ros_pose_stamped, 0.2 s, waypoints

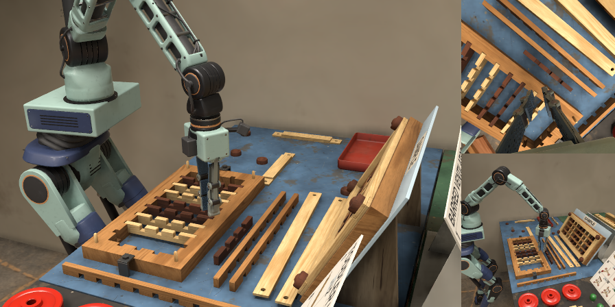R 482 -289 92, 0 0 -100, 73 -68 0, 22. Base. Camera 871 -1296 658, -29 88 -38, 95 30 -3
pose: {position: {x: 0.4822, y: -0.2892, z: 0.0917}, orientation: {x: 0.917, y: 0.399, z: -0.001, w: 0.000}}
gripper: {position: 0.0222}
base: {forward: 0.0000, left: 0.0000, turn_left: 0.000}

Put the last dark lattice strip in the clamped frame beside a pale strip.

pose: {position: {x: 0.4961, y: -0.2906, z: 0.0915}, orientation: {x: 0.882, y: 0.471, z: 0.001, w: -0.001}}
